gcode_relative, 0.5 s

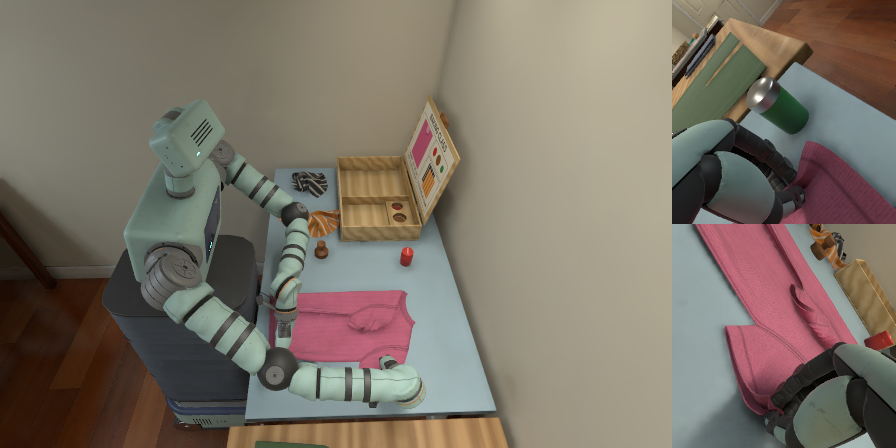R 591 -315 12, 10 2 -99, -16 99 0, 0, tips 13 36 101, 17 48 103, 3 50 103. L 305 -238 11, 0 -1 -100, -2 100 -1, 1, tips 14 -36 102, 18 -49 104, 3 -50 104. Base. Camera 421 -771 1042, 3 72 -70, 100 -2 2

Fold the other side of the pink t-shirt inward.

T1 G91 G1 X-0.3 Y3.6 Z0.0 A0.0 B0.0 C0.0 S0.0
T1 M100 (thumb) 0.7 4.0 -1.8
T1 M100 (index) 0.3 -2.4 -1.3
T1 M100 (middle) 0.9 -3.4 0.1
T2 G91 G1 X0.2 Y3.2 Z0.7 A0.0 B0.0 C0.0 S0.0
T2 M100 (thumb) 0.9 -12.2 -5.4
T2 M100 (index) -0.9 7.3 -3.2
T2 M100 (middle) 0.0 4.4 -1.9
